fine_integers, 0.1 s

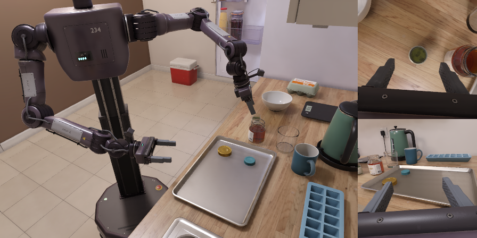R 444 235 94, 37 93 -1, 93 -37 0, 84. L 258 658 105, 16 37 -92, 92 -40 0, 76. Camera 1154 148 684, -83 15 -53, 22 97 -7
44387,23492,9361,-14883,-10104,-14804,8402,25798,65822,10511,-24033,-15765,-5030,7603

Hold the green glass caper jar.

44406,23747,8749,-14891,-9987,-14889,8402,25806,65745,10549,-24034,-15748,-5041,7603
